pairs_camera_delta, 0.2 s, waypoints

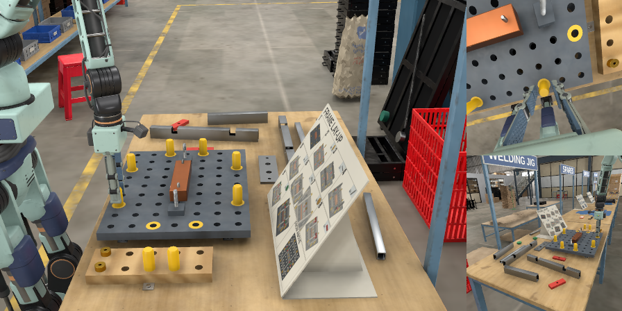R -288 87 1303, 2 91 42, 0 42 -91, 37. Base. Camera 1523, -2 -91 -42

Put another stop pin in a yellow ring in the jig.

position x=+0 y=-13 z=-6 rotation rx=-0.1 ry=+0.0 rz=-0.1 | base forward=+0 left=+0 turn_left=+0.0
